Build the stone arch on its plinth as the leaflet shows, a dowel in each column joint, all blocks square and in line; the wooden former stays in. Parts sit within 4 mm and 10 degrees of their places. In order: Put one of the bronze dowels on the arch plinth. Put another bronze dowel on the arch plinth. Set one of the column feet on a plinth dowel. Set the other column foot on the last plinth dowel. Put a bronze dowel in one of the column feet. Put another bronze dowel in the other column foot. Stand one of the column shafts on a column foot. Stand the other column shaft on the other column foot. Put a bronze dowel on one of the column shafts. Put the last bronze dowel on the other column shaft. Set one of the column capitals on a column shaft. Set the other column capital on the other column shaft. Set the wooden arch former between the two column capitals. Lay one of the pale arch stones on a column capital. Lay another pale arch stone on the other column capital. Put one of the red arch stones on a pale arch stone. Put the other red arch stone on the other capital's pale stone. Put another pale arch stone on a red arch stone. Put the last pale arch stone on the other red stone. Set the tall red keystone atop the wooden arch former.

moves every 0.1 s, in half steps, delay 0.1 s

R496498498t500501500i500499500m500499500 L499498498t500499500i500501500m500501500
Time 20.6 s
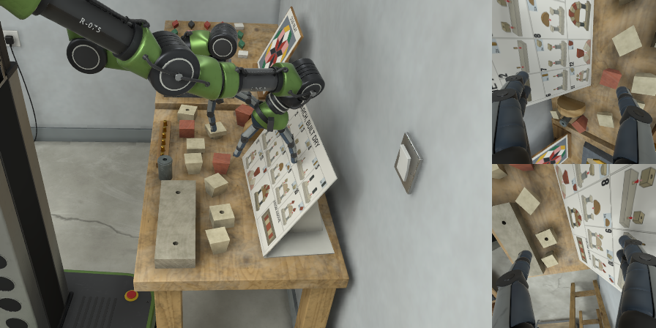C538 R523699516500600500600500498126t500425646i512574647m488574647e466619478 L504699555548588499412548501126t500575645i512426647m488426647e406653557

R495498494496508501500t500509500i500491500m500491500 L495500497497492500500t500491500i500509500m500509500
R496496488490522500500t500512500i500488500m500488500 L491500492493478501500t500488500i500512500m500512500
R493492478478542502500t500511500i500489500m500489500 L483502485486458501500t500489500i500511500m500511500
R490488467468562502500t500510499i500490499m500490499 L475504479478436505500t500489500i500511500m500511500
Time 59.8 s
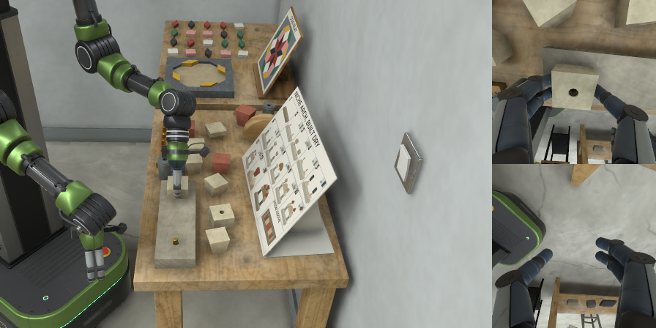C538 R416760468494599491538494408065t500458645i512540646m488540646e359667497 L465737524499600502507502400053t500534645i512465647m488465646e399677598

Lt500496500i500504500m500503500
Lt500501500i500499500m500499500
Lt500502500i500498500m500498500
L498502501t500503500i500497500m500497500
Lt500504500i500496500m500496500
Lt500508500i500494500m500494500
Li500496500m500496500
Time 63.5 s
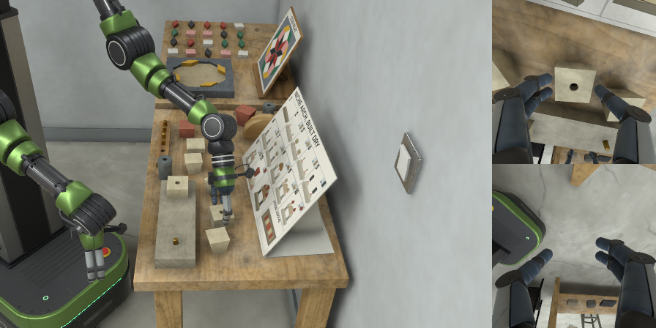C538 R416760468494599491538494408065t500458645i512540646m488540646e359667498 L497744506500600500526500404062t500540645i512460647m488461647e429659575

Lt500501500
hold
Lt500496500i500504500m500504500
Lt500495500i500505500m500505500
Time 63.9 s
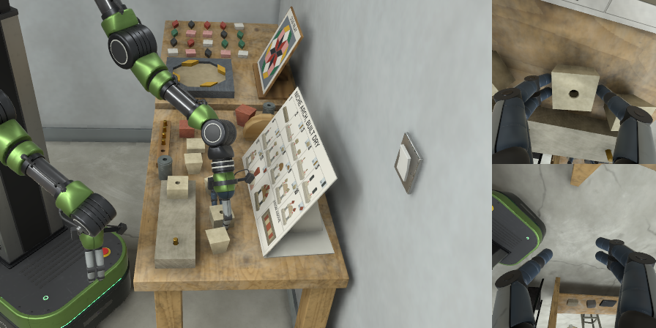C538 R416760468494599491538494408065t500458645i512540646m488540646e359667498 L497747506500600500526500404065t500542645i512460647m488460646e430658574

Lt500495500
Lt500495500i500505500m500505500
Lt500495500i500501500m500505500
Lt500498500i500502500m500502500
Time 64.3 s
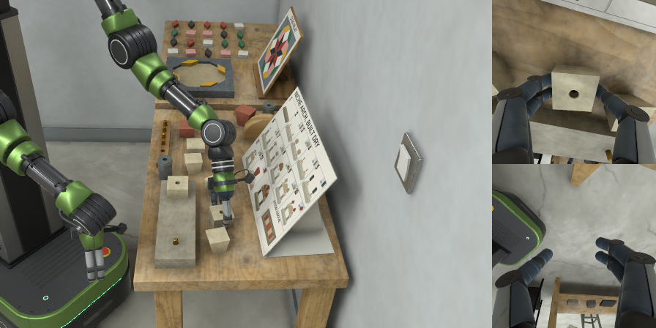C538 R416760468494599491538494408065t500458645i512540646m488540646e359667498 L497747506500600500526500404054t500535645i512465647m488465647e430658574

Lt500492499i500507499m500506499
Lt500486497i500511498m500510498
Lt500484497i500513498m500512498
Lt500484496i500514497m500513497
Lm500513498
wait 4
L497496502
L495494504
hold
hold
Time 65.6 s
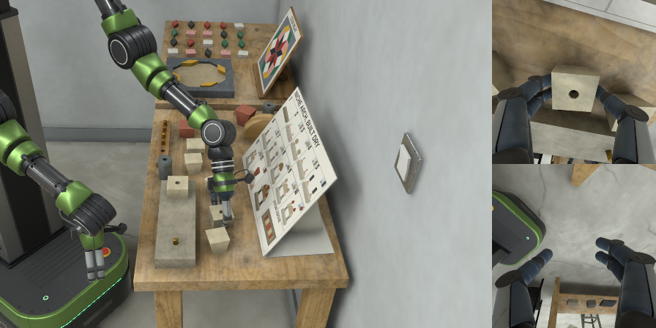C538 R416760468494599491538494408065t500458645i512540646m488540646e359667498 L497747507500600500526500404053t500535645i512465647m488465646e429658575

hold
L498496501
hold
L498494501
L498480501
L494462499501500502500
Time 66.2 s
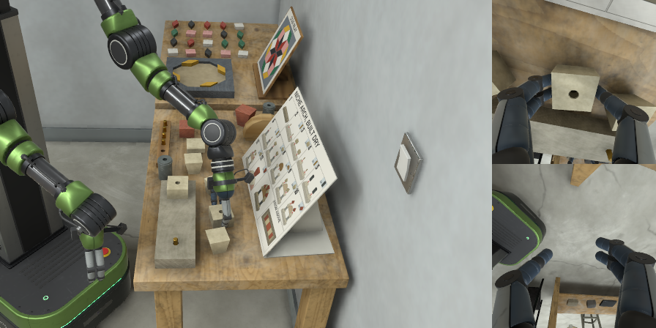C538 R416760468494599491538494408065t500458645i512540646m488540646e359667498 L497746507500600500526500404053t500535645i512465647m488465646e429658575

L480432488508502507500
L461406470513504513500
L434396442514508514500
L409404416513512513500
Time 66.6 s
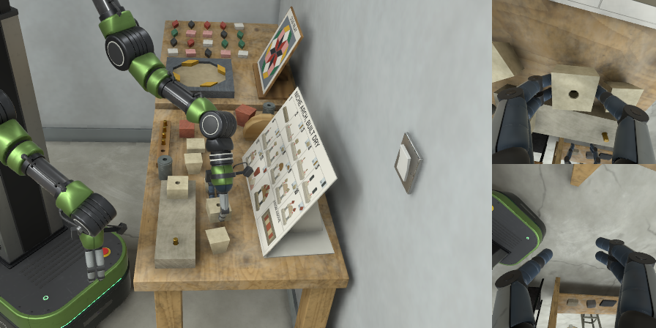C538 R416760468494599491538494408065t500458645i512540646m488540646e359667498 L492735503495600504524505403053t500535645i512465647m488465646e427660574

L393430393504518505500
L386454378495524497500
L390478380488524491500
L405494392486522488500
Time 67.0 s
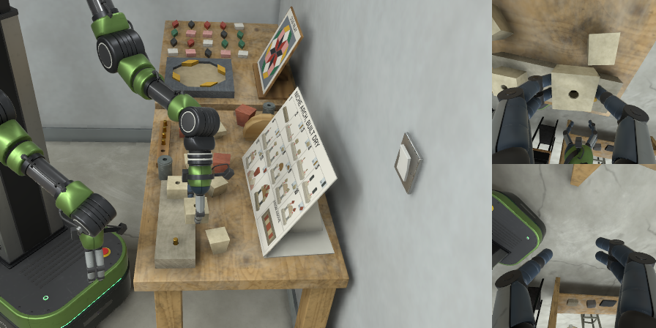C538 R416760468494599491538494408065t500458645i512540646m488540646e359667498 L476726486496600505514506401053t500535645i512465647m488465646e421659567

L433516425487516490500
L461530460
L483528485
L492518496
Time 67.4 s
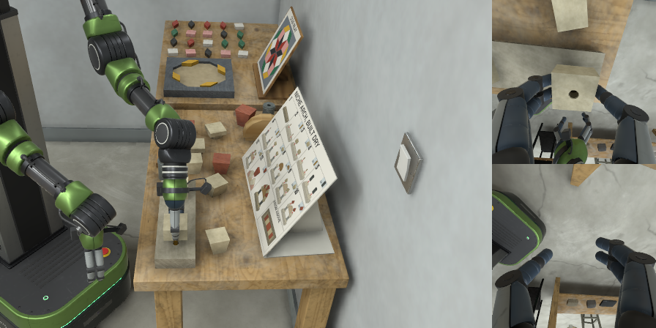C538 R416760468494599491538494408065t500458645i512540646m488540646e359667498 L469729476500600500508500400053t500535645i512465647m488465646e418658564

hold
L498500501
hold
hold
hold
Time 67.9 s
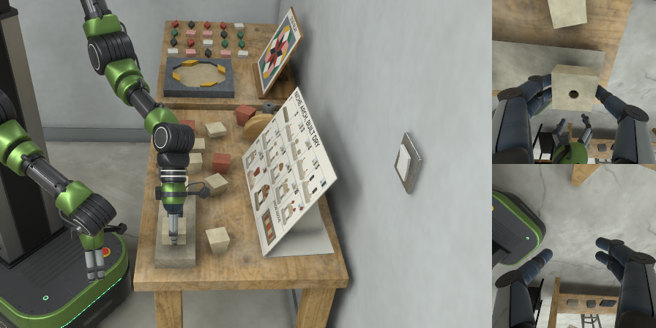C538 R416760468494599491538494408065t500458645i512540646m488540646e359667498 L468731476500600500507500400053t500535645i512465647m488465646e418658563

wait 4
L500498503
L501502502501500502500
L501506502
L501508502502500503500
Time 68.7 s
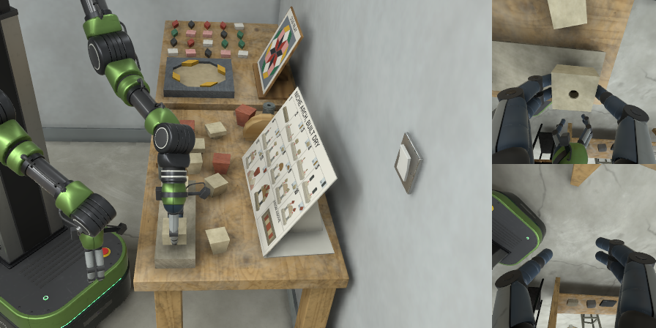C538 R416760468494599491538494408065t500458645i512540646m488540646e359667498 L468732476500600500507500400053t500535645i512465647m488465646e418658563

L501508502
L501508502
L500510503
L500510503
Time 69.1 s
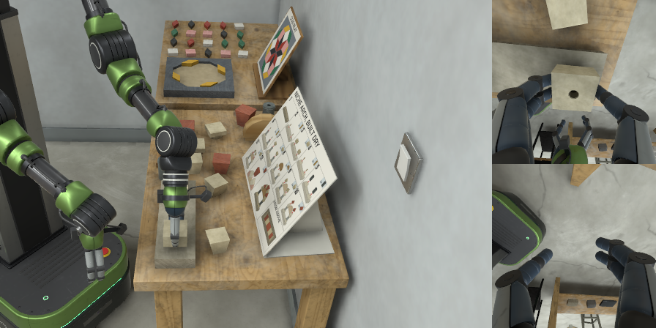C538 R416760468494599491538494408065t500458645i512540646m488540646e359667498 L469734476498600501507501400053t500535645i512465647m488465646e419656562

L500510503
L498510501
L497510502
L498510501
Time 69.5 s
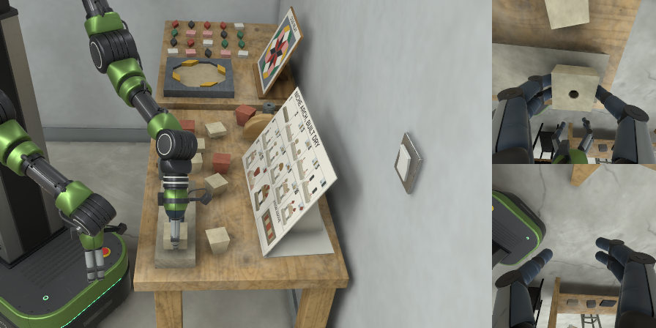C538 R416760468494599491538494408065t500458645i512540646m488540646e359667498 L469736476498600501507501400053t500535645i512465647m488465646e420656561

L497510502
L500510503
hold
hold
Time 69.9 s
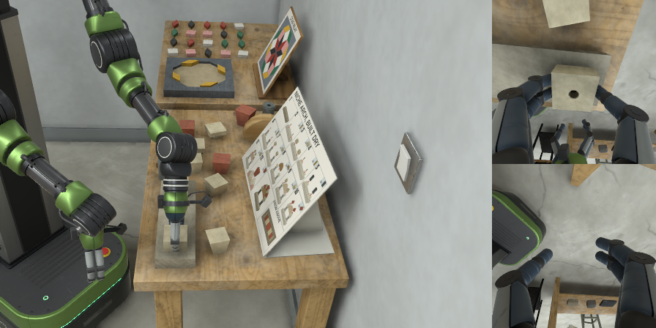C538 R416760468494599491538494408065t500458645i512540646m488540646e359667498 L469738476498600501507501400053t500535645i512465647m488465646e420655560

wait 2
L497500502t500488498i500510498m500510498
Lt500496500i500503500m500503500
Lt500501500i500499500m500499500
Lt500502500i500498500m500498500
Lt500503500i500497500m500497500
Lt500504500i500496500m500496500
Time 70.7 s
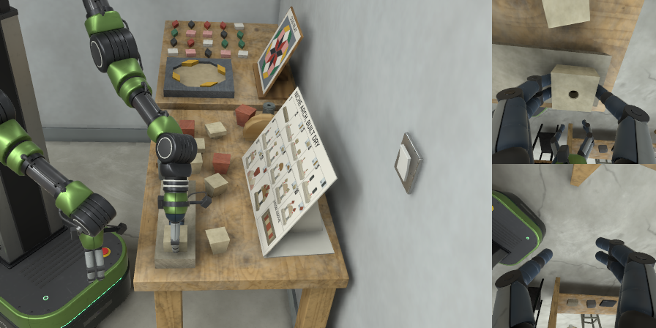C538 R416760468494599491538494408065t500458645i512540646m488540646e359667498 L469738476499600501507501400057t500537645i512463647m488463647e420654560

Lt500508500i500494500m500494500
Lt500506500
Lm500497500
hold
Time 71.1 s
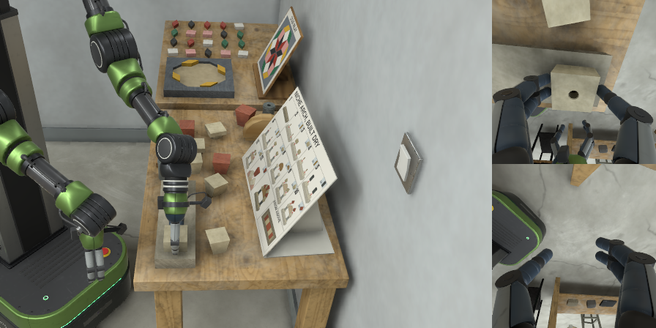C538 R416760468494599491538494408065t500458645i512540646m488540646e359667498 L469738476499600501507501400069t500544645i512458647m488458647e420655560

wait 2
L500482503
L498464504t500495500i500504500m500504500
L498442514498502501500t500487500i500512500m500512500
L495430529499506506500
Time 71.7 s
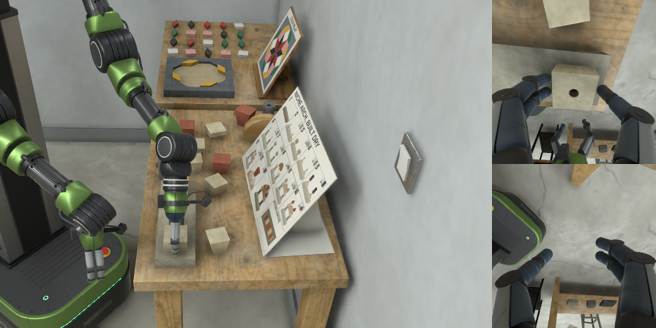C538 R416760468494599491538494408065t500458645i512540646m488540646e359667498 L469736476499600501507501400066t500542645i512459647m488459647e419656562

L490430569497512512500t500488500i500512500m500512500
L481438609498518517500t500504500i500512500m500512500
L474456645496524518500i500512500m500512500
L469470667498526517500t500504500m500508500
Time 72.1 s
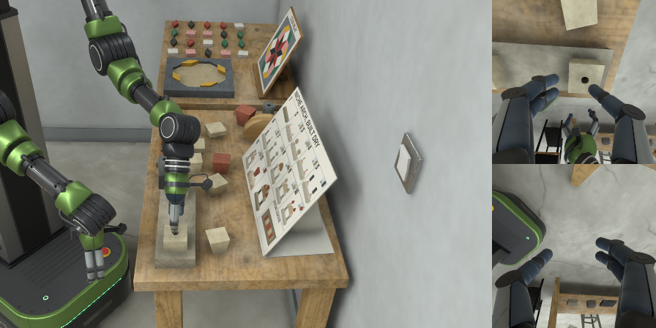C538 R416760468494599492538494408065t500458645i512540646m488540646e359667498 L467726486493600500501500400043t500533645i512473647m488473647e416665573

L466484677498526514500t500491499i500500499m500500499
L464492681500524510500t500497500i500503500m500503500
L463498679501522507500t500491500i500504500m500504500
L461502681500520503500t500489500i500504500m500504500
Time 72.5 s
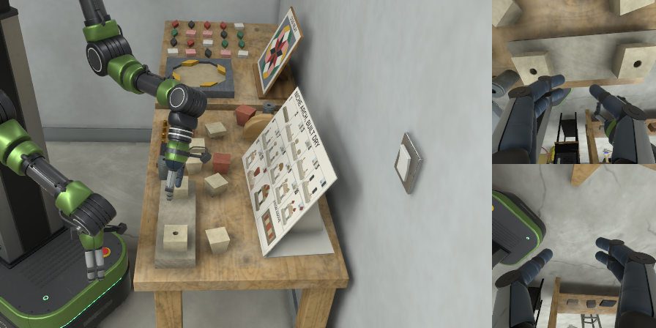C538 R416760468494599491538494408065t500458645i512540646m488540646e359667498 L462723512487599499488498401036t500531645i512478647m488478646e407674591

L461504681498518501500t500489500i500504500m500504500
L461504681499516498500t500499500
L461506681500514497500t500495498i500507498m500507498
L460508679501512494500t500499500i500501500m500501500
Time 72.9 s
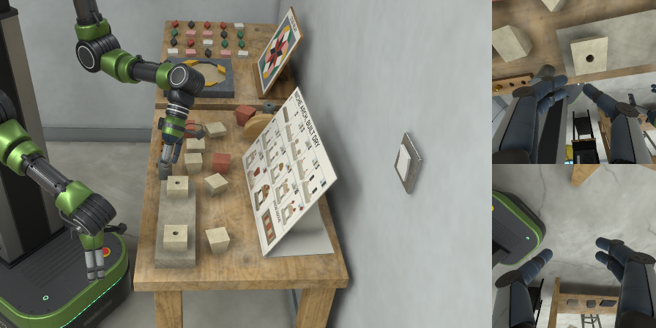C538 R416760468494599491538494408065t500458645i512540646m488540646e359667497 L458723536487599499480497402022t500522645i512482647m488483647e397677602

L457512679501510492500t500493499i500504499m500504499
L458516676501506489500t500500501i500497501m500497501
L458528673502504486500t500499500i500501500m500501500
L461538661502502483500t500495498i500504498m500504498
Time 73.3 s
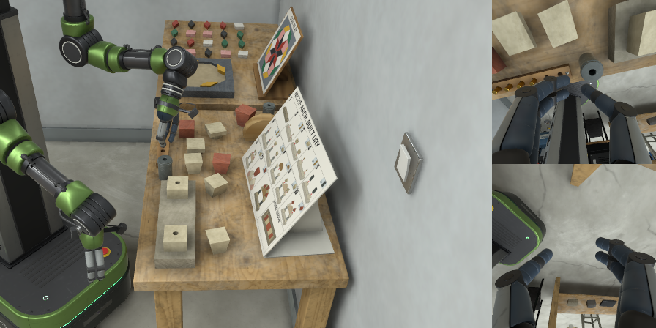C538 R416760468494599491538494408065t500458645i512540646m488540646e359667497 L452725563491600499474497403016t500518644i512486646m488486646e382679612

L467550623502502486500t500499501i500498501m500498501
L476552580501502489500i500497501m500497501
L487540541
L495524519502500496500
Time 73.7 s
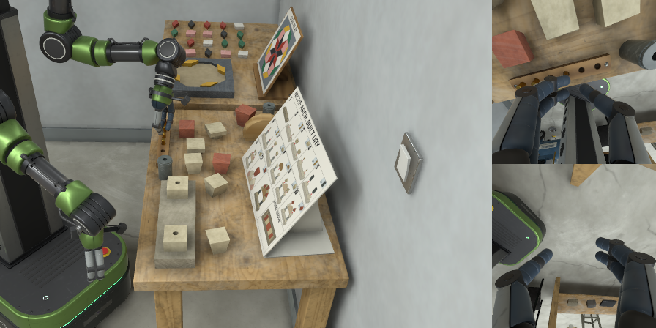C538 R416760468494599491538494408065t500458645i512540646m488540646e359667497 L447732585499600499473499404017t500518645i512484647m488484646e366677614

hold
L498504504
hold
hold
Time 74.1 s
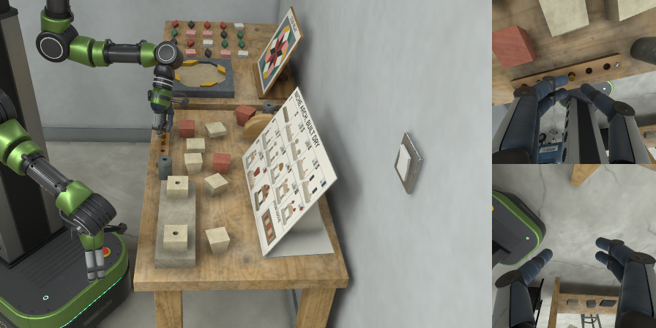C538 R416760468494599491538494408065t500458645i512540646m488540646e359667497 L446734586500600500473500404018t500518646i512483647m488483647e365677614

hold
hold
L500500500
hold
L500500500
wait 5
L497520500t500497499i500502499m500502499
L497540500t500496499i500503499m500503499
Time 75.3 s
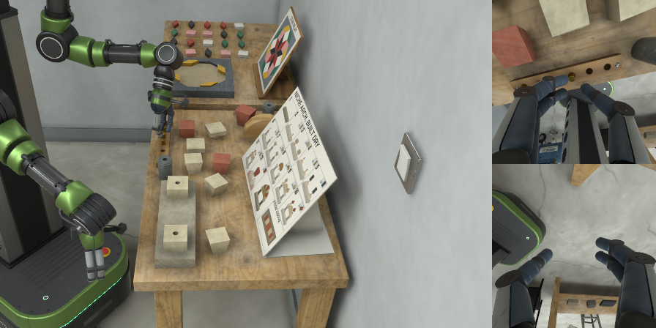C538 R416760468494599491538494408065t500458645i512540646m488540646e359667497 L447735586500600500473500404018t500518646i512483647m488483647e366677614

L497554500t500498500i500501500m500501500
L497554500t500498500i500502500m500502500
L498540501t500500501i500500501m500500501
Lt500497499i500502499m500502499
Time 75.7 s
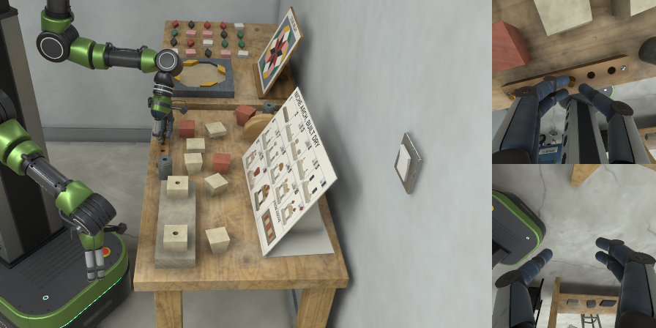C538 R416760468494599491538494408065t500458645i512540646m488540646e359667497 L446742586500600500473500404013t500515645i512485646m488485646e366677614

Lt500501500i500500501m500500501
Lt500501500i500501500
Li500500501
Lt500496501i500504500m500504500
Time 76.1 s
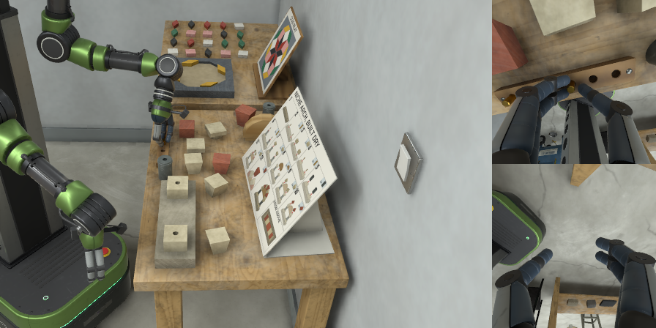C538 R416760468494599491538494408065t500458645i512540646m488540646e359667497 L447744586500600500473500404013t500515645i512486647m488486647e366677614

Lt500495500i500505500m500506499
Lt500495500i500506500m500506500
Lt500494500i500506500m500506500
Lt500495500i500506500m500505500
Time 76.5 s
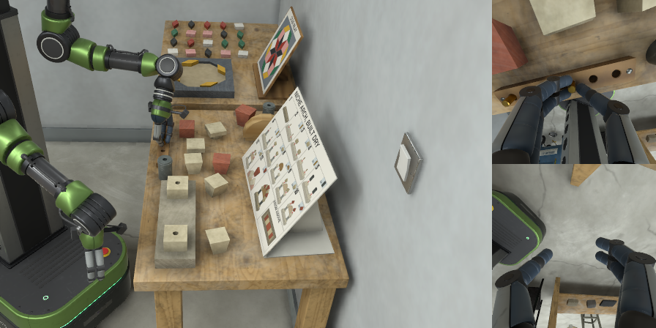C538 R416760468494599491538494408065t500458645i512540646m488540646e359667497 L446744586500600500473500404004t500511646i512490647m488490647e366677614

Lt500498499i500502499m500502499
Lt500497498i500503498m500502498
hold
Lt500495498i500505498m500504498
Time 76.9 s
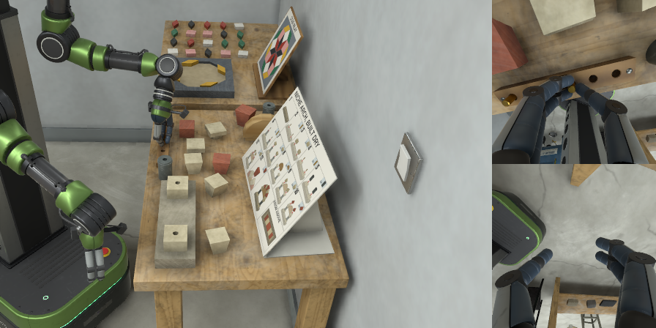C538 R416760468494599491538494408065t500458645i512540646m488540646e359667497 L446744586500600500473500404001t500510646i512491647m488491647e366677614

hold
hold
L497476500
L499452493500504500500
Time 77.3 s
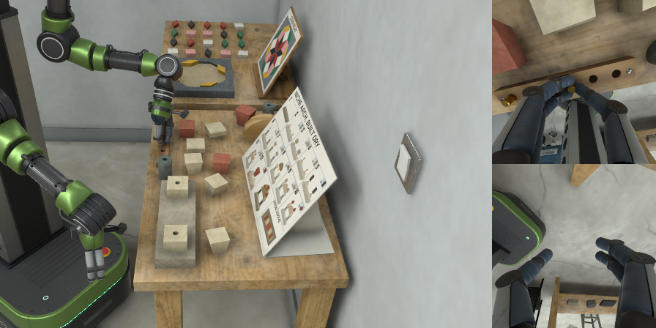C538 R416760468494599491538494408065t500458645i512540646m488540646e359667497 L446744586500600500473500404000t500509645i512492647m488492646e366677614

L512422463501514502500
L525404425502524506500
L539400385502534509500
L547406356502538509500
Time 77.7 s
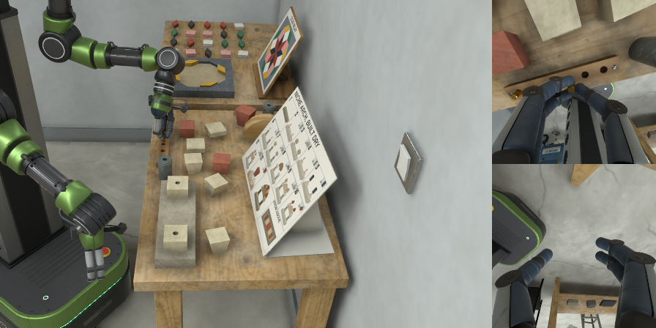C538 R416760468494599491538494408065t500458645i512540646m488540646e359667497 L448733580499600501466500406000t500509645i512492647m488492646e373678614

L549422336499538506500
L548436325498536501500
L546454319496534498500
L545468317495530497500
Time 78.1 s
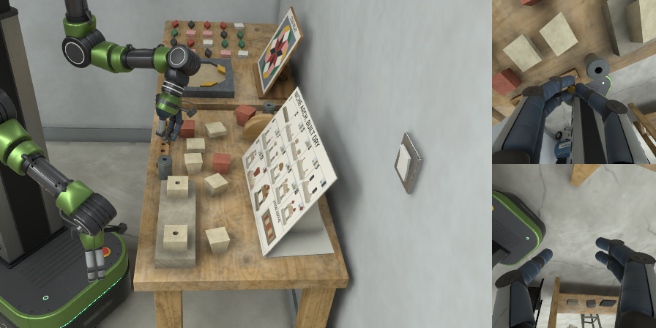C538 R416760468494599491538494408065t500458645i512540646m488540646e359667497 L456722556496600502449500414000t500509645i512492647m488492646e393678607

L541488325493528495500
L536504342495522494500
L525526386496516495500
L514538433
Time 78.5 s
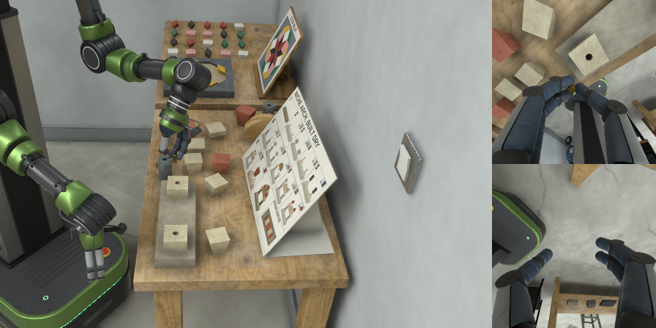C538 R416760468494599491538494408065t500458645i512540646m488540646e359667498 L462720532498600501438500422000t500509645i512492647m488492646e405675596

L505534471
L501522492
hold
L500502500499500498500
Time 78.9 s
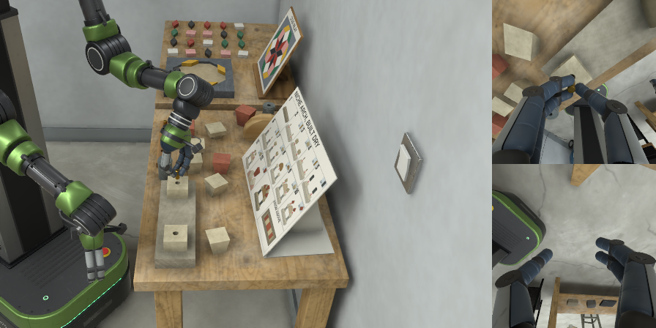C538 R416760468494599491538494408065t500458645i512540646m488540646e359667498 L464725524500600500435500424000t500509645i512492647m488492646e409673591

hold
hold
L498500501
hold
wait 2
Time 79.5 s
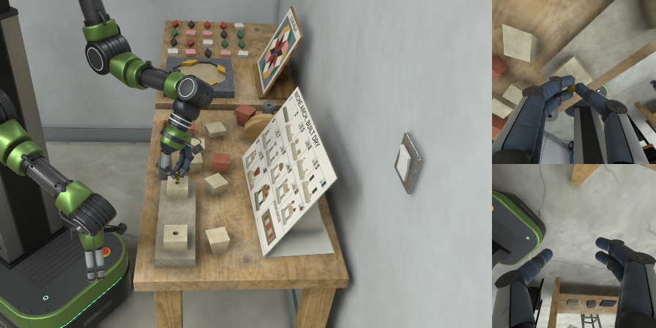C538 R416760468494599491538494408065t500458645i512540646m488540646e359667498 L464725524500600500435500424000t500509645i512492647m488492646e409673592

hold
L498502501
L497504502
L495508504499500498500
L495510504
L497510502
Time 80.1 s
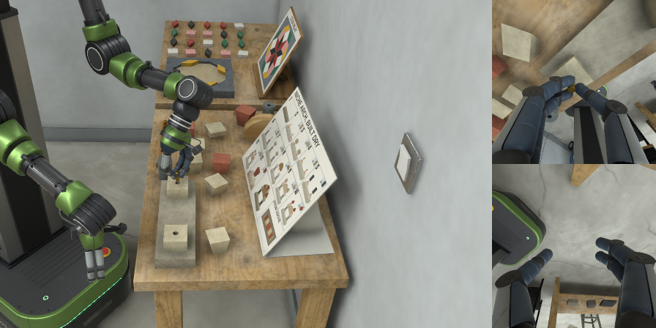C538 R416760468494599491538494408065t500458645i512540646m488540646e359667498 L464726524500600500435500424000t500509645i512492647m488492646e408674592

L498512501
L498512501
L498512501
L498512501
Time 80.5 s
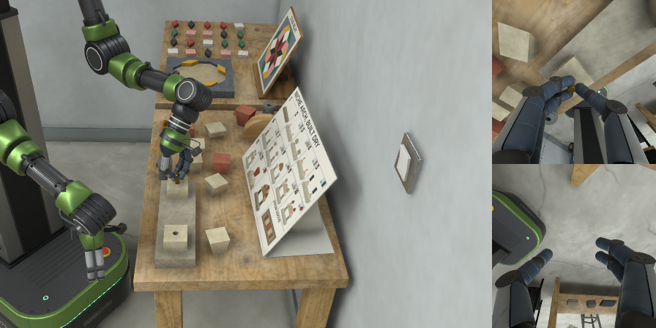C538 R416760468494599491538494408065t500458645i512540646m488540646e359667498 L464728524501600499435500424000t500509645i512492647m488492646e408674592

L498512501
L498512501
L498510501
L498508501
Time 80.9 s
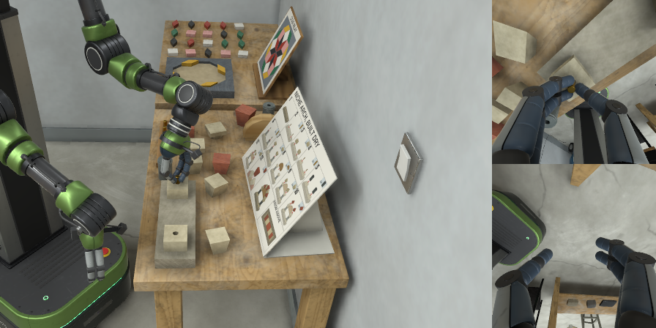C538 R416760468494599491538494408065t500458645i512540646m488540646e359667498 L464730524501600500435500424000t500509645i512492647m488492646e408674592

hold
hold
hold
hold
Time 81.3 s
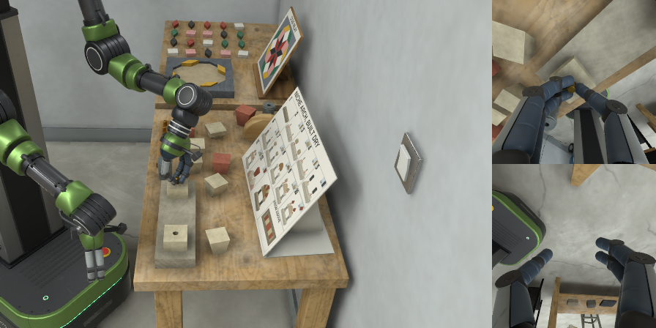C538 R416760468494599491538494408065t500458645i512540646m488540646e359667498 L464731524501600499435500424000t500509645i512492647m488492646e408674592

Lt500497499i500503499
Lt500501500i500499500m500498500
Lt500506500i500494500m500494500
Lt500508500i500492499m500492500
Li500492499m500492500
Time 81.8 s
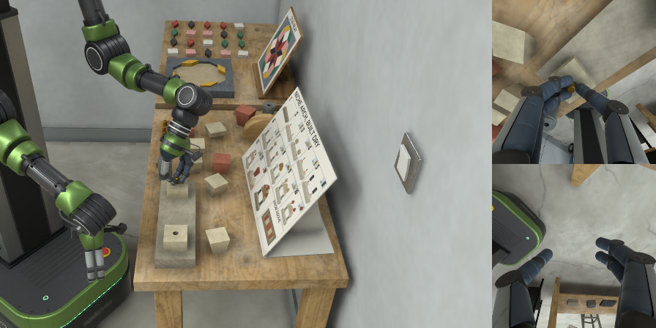C538 R416760468494599491538494408065t500458645i512540646m488540646e359667498 L464731524501600499435500424009t500514645i512488647m488488646e408674592

hold
Li500498500m500498500
hold
Lm500501500
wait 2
L498476501t500501500m500499500
L496456511
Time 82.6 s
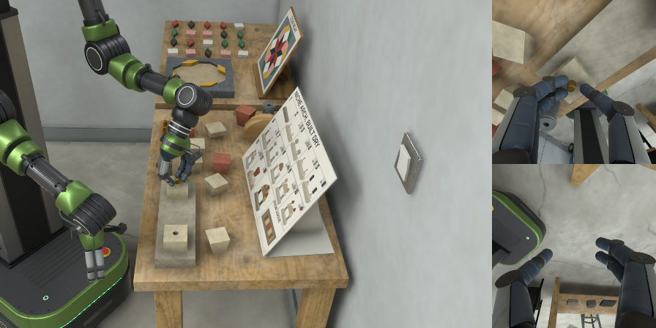C538 R416760468494599491538494408065t500458645i512540646m488540646e359667498 L464731524501600500435500424017t500517646i512483646m488484646e408674592

L487448551498496504500
L474456602495492507500
L463474647495486509500
L457490671496482508500
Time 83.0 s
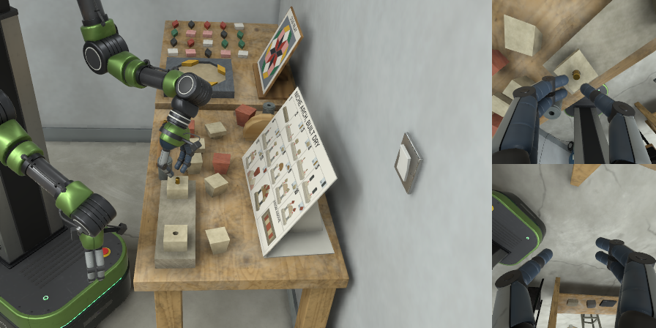C538 R416760468494599492538494408065t500458645i512540646m488540646e359667498 L462724532499600498437498423018t500518646i512483646m488483646e402676599

L453504682499478508500
L451512684502474506500
L449518685504468502500
L449520685507464499500
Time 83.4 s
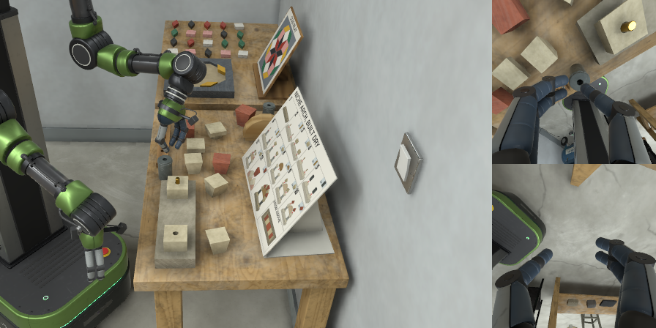C538 R416760468494599491538494408065t500458645i512540646m488540646e359667498 L456724556496600496444494417018t500518646i512483646m488483646e390679609

L450528682508458497500
L451534671508458494500
L460544633508464494500
L471548592508474494500
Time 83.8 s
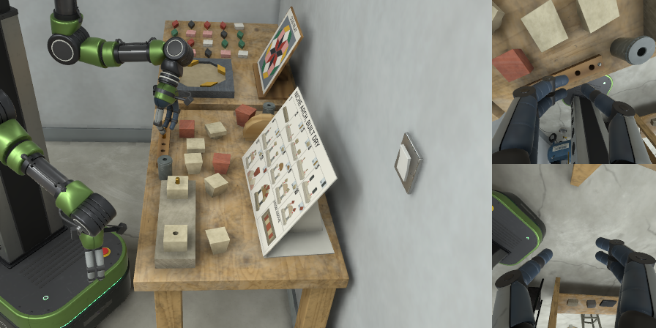C538 R416760468494599491538494408065t500458645i512540646m488540646e359667497 L448729586498600497465497406018t500518646i512483646m488483646e368678613

L483538549
hold
L496510508502498499500
hold
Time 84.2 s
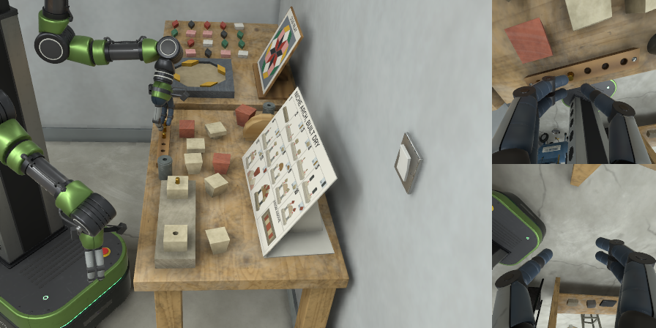C538 R416760468494599491538494408065t500458645i512540646m488540646e359667497 L446734595500600500473500404018t500518646i512483646m488483646e364677611

hold
hold
hold
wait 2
L498520501t500498499m500501500
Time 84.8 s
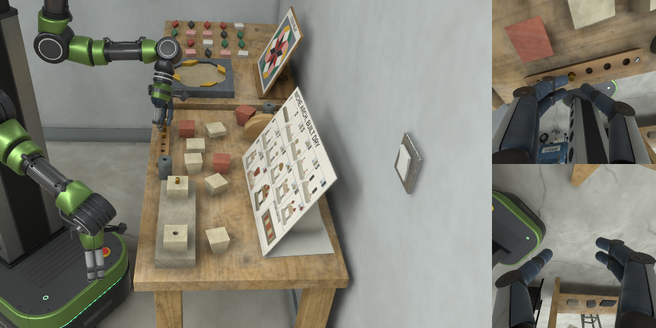C538 R416760468494599491538494408065t500458645i512540646m488540646e359667497 L446735595500600500473500404018t500518646i512483646m488483646e364677611

L498540501t500496499i500502500m500502500
L498554501t500499500i500500501m500501500
L498554501499500498500t500498500i500502500m500502500
L498538501
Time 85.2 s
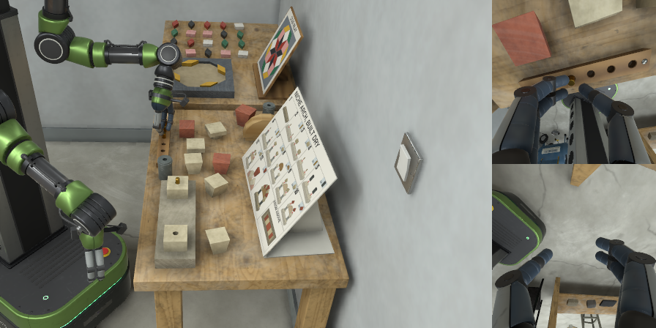C538 R416760468494599491538494408065t500458645i512540646m488540646e359667497 L446740595500600500473500404015t500516645i512484647m488484646e364677611

L498522501t500498499i500502499m500502499
Lt500501500i500501500m500499500
Lt500498500i500502500m500502500
Lt500498500i500502500m500501500
